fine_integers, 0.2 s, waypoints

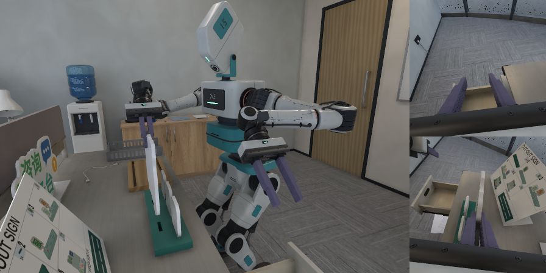R 533 220 999, 13 72 -69, 98 -18 0, 10. L 317 628 924, 14 76 -64, 98 -18 0, 54. Base. Camera 729 978 1208, -46 -85 -24, -88 48 -2
53334,21959,99902,-19115,-16026,-8263,986,31694,62820,92361,-18673,-15621,-8852,5411,0,0,0

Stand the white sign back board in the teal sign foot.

53514,25260,97926,-19100,-15907,-8299,46,31679,62812,92389,-18731,-15580,-8895,5411,-17,2,1
